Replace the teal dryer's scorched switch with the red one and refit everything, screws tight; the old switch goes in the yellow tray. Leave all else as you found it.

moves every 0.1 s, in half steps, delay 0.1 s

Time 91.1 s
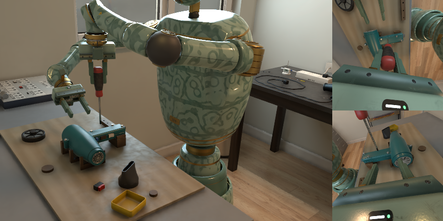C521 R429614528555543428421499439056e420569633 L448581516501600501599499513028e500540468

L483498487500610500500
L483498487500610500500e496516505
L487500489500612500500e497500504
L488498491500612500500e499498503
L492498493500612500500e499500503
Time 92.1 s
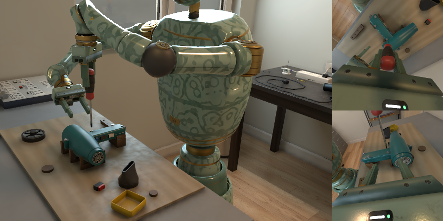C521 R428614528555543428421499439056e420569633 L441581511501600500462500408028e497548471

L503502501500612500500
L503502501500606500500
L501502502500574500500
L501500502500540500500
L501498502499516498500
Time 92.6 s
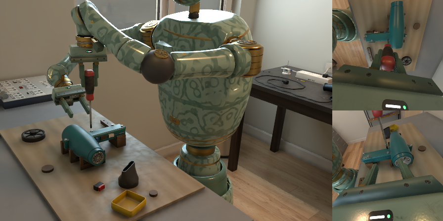C521 R429614528555543428421499439056e420570633 L442582511500600500405500468028e497553472

hold
L502498499500500500500
hold
hold
hold
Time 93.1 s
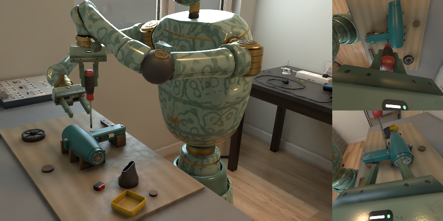C521 R429614528555543428421499439056e420570633 L442582511500600500404500472028e496553472

L499506507
L497514511
L498518508
L499516503
hold
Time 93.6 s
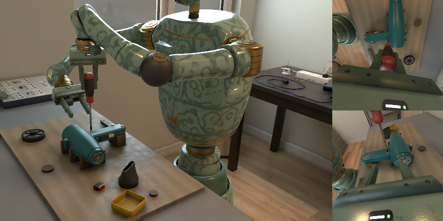C521 R428614528555543428421499439056e420570633 L441585513500600500404500472028e496555473

hold
L500504500500502500500
hold
hold
L502506499500450500500
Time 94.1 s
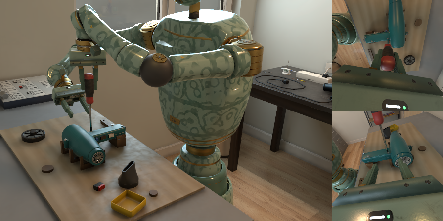C521 R429614528555543428421499439056e420570633 L441585513500600500404500473028e496556473

L500506500500400500500
L500504500500382500500
L502504499500380500500
L502504499500378500500
L502504499502378499500
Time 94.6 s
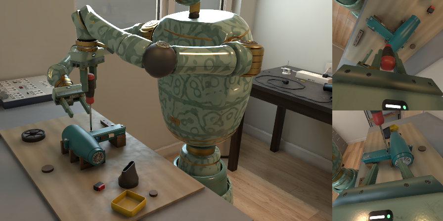C521 R429614528555543428421499439056e420570633 L441586513500600500463500407028e498548471

L503504501502380499500
L503504501502380499500
L501504502501380497500
L501504502502380499500
L503504501502380499500
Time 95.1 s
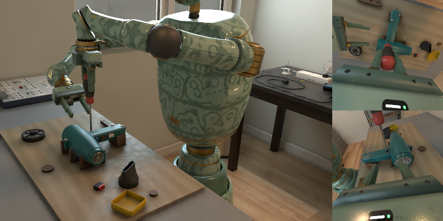C521 R429614528555543428421499439056e420570633 L441586512500600500567500426028e500536470

L503504501503380501500
L501504502502380499500
L502504503502380499500
L502504503503378501500
L502504503503380501500
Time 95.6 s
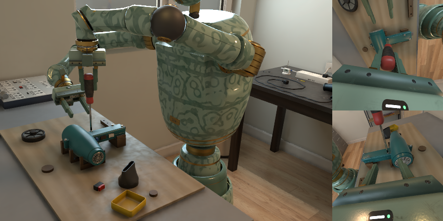C521 R429614528555543428421499439056e420570633 L441586512500600499596500528028e502524473

L501504502503378501500
L501504502503380501500e503488505
L499504503501380502500e501502497
L499504503501380502500e497504499
L501504502501380502500e499502498
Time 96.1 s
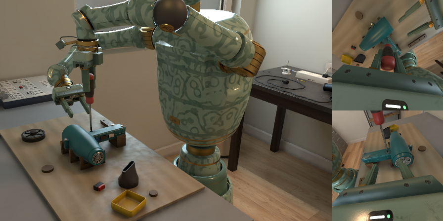C521 R429614528555543428421499439056e420569633 L442586512501600500516500599028e503518477

L501504502502382503500e503498496
L500504500501380502500e502504495
L498504501501380502500e497504499
L498504501501380502500e498500501
L500504500499378503500e503490505
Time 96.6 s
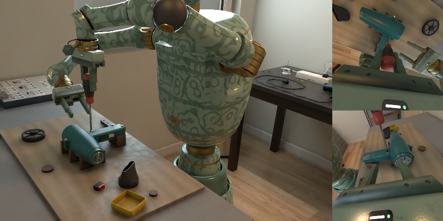C521 R429614528555543428421499439056e420569633 L442586512501600500418501558028e503518477

L500504500499380503500
L500504500501388502500
L500504500500418500500
L500504500500452500500
L501494502498480501500
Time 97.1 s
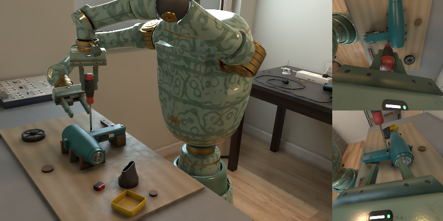C521 R429614528555543428421499439056e420569633 L441586512501600501405501469028e505513481

L503484501
L503484501
hold
L500498500
hold
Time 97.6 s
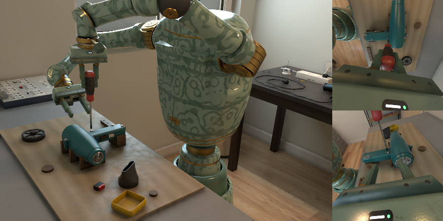C521 R429614528555543428421499439056e420569633 L442584512500600500406500465028e506511482

hold
hold
L501498502500546500500
L501498502500592500500
L502500499499610498500
L502500499499610498500
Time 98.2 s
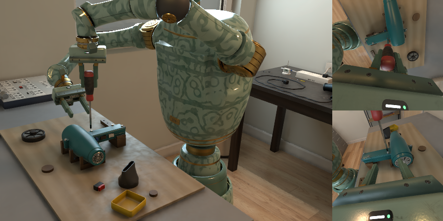C521 R429614528555543428421499439056e420569633 L441584513500600500400500498028e505514479

L502500499500610500500
L502498499500610500500
L502498499499612498500
L500500500499612498500
L500500500500610500500
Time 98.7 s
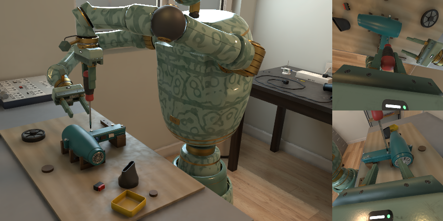C521 R429614528555543428421499439056e420569633 L441583512500600500448500586028e502525472

L500500500500612500500
L503500501500612500500
L501500502500612500500
L500498500498610501500
L500498500497610499500
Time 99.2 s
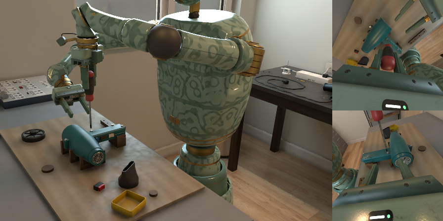C521 R429614528555543428421499439056e420569633 L441584512500600501548499588028e500537470

L501500502499612498500
L501500502500612500500
L501500502500612500500
L501498502500612500500
L499498503500610500500e493524508
